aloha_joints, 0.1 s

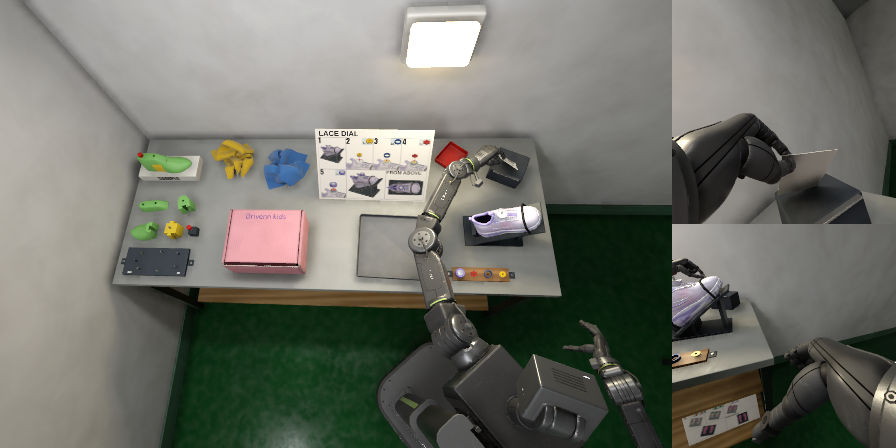R joints 43 50 -54 137 45 -62 81, 410 -34 102, -10 61 -79, 99 16 0, 81, tips 13 -11 103, 18 90 104, 3 89 105, -10 90 102, -24 88 86. L joints 51 58 -34 47 -40 33 127, 674 535 162, 69 -40 -61, -72 -22 -66, 0, tips 13 -35 103, 14 -45 105, 5 -37 54, -9 -36 48, -18 -35 44. Torso joints 640. Base. Camera -184 287 1389, 18 33 -93, 78 -62 -7
[0.892, 1.014, -0.589, 0.816, -0.706, 0.573, 2.209, 0.00, 0.013, -0.035, 0.103, 0.014, -0.045, 0.105, 0.005, -0.037, 0.054, -0.009, -0.036, 0.048, -0.018, -0.035, 0.044, 0.754, 0.877, -0.948, 2.399, 0.786, -1.074, 1.410, 1.00, 0.013, -0.011, 0.103, 0.018, 0.090, 0.104, 0.003, 0.089, 0.105, -0.010, 0.090, 0.102, -0.024, 0.088, 0.086, 0.640, 0.000, 0.000, 0.000]

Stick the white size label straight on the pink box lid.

[0.908, 1.019, -0.598, 0.813, -0.714, 0.577, 2.221, 0.00, 0.013, -0.037, 0.102, 0.014, -0.043, 0.104, 0.005, -0.037, 0.055, -0.009, -0.035, 0.049, -0.017, -0.034, 0.045, 0.754, 0.877, -0.948, 2.399, 0.786, -1.074, 1.410, 1.00, 0.013, -0.011, 0.103, 0.017, 0.090, 0.104, 0.003, 0.089, 0.105, -0.010, 0.090, 0.102, -0.023, 0.088, 0.086, 0.640, 0.000, 0.000, 0.000]
